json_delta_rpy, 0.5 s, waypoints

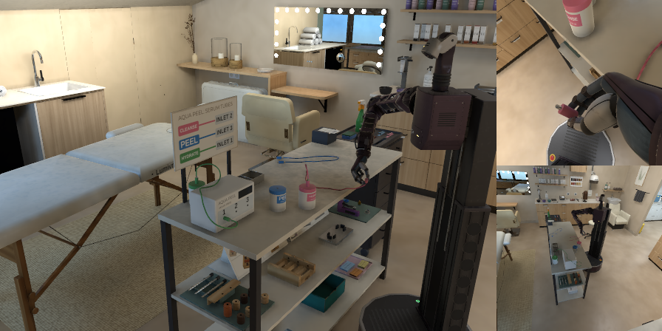R 276 -103 952, -37 69 -62, 85 -1 -52, 8, tips 11 26 105, 21 47 106, 6 47 106, -8 36 47, -18 35 42. Base. Camera 799 1713 1713, -1 -94 -35, -100 1 0

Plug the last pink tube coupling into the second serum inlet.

{"arm": {"position": {"x": 0.6, "y": 1.3, "z": 1.0}, "rotation": {"roll": -0.1, "pitch": 0.1, "yaw": 0.0}, "grip": 0.00, "thumb": {"thumb_x": 3.1, "thumb_y": 16.4, "thumb_z": -5.1}, "index": {"index_x": -3.1, "index_y": -7.9, "index_z": -3.4}, "middle": {"middle_x": -0.8, "middle_y": -8.1, "middle_z": -3.7}, "ring": {"ring_x": -0.1, "ring_y": 0.1, "ring_z": -0.2}, "little": {"little_x": 0.5, "little_y": -0.7, "little_z": 0.6}}, "base": {"forward": 38.5, "left": 56.8, "turn_left": -1.8}}
